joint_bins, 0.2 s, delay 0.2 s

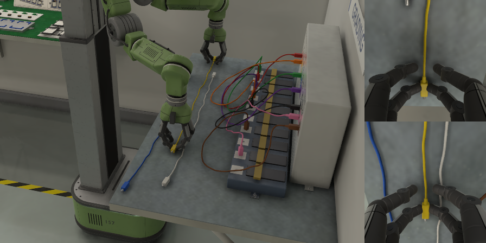R joints 42 -12 35 70 37 -114 -4, 358 -447 16, 0 -1 -100, 100 -1 0, 23, tips 19 -19 147, 18 20 147, -18 11 146, -18 -10 145. L joints -2 -27 34 88 38 -116 40, 367 190 17, 0 0 -100, -100 1 0, 23, tips 18 20 147, 18 -19 147, -18 -12 145, -18 9 145. Torso joints 827. Base. Camera 616 -1505 816, -18 81 -55, 97 23 2

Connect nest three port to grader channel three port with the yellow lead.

127 119 146 135 142 104 142 47 128 128 128 128 128 128 128 128 128 128 128 128 126 119 146 135 142 104 144 47 128 128 128 128 128 128 128 128 128 128 128 128 128 128 128 128
